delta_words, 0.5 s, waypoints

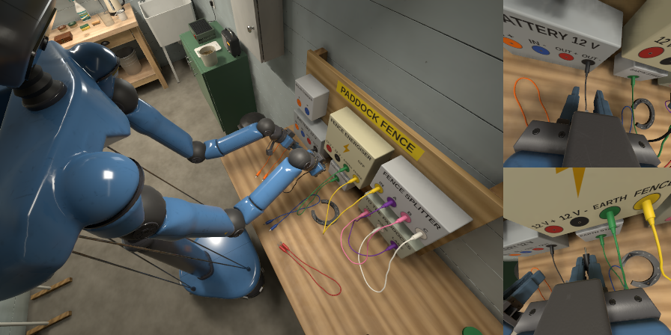R 166 834 533, 45 82 36, 41 17 -89, 11. L 88 878 680, 60 80 9, 39 -19 -90, 30. Base. Camera 1024, -13 83 55, 99 15 0

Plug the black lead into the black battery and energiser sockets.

R away 3 close 11 L left 123 up 59 near 30 tipaway 1 cw 1 tipright 1 B500500500
